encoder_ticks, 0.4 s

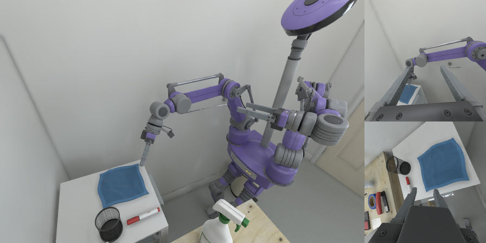R joints -6 29 83 15 55 29, 668 -47 154, 43 27 -86, -37 -82 -44, 44. L joints 34 -21 74 87 100 72, 326 118 450, 40 -91 -11, -91 -38 -16, 80. Torso joints 277. Camera 789 479 733, -41 -72 -56, -89 45 7
1975,2379,2997,2216,2670,2374,44,2440,1804,2895,3035,3189,2871,80,277

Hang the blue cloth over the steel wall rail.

1927,2514,2962,2062,2673,2331,44,2440,1805,2895,3036,3189,2872,80,277
